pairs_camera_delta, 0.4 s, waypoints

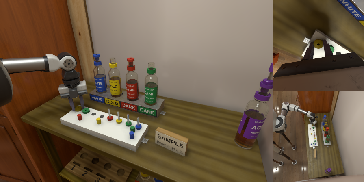R -275 76 743, 3 87 49, 95 -18 27, 30. Base. Camera 457, -4 -88 -48

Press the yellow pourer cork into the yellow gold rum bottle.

position x=+1 y=-42 z=-22 rotation rx=-0.1 ry=+0.1 rz=-0.1 grip=-30 | base forward=+0 left=+0 turn_left=+0.0
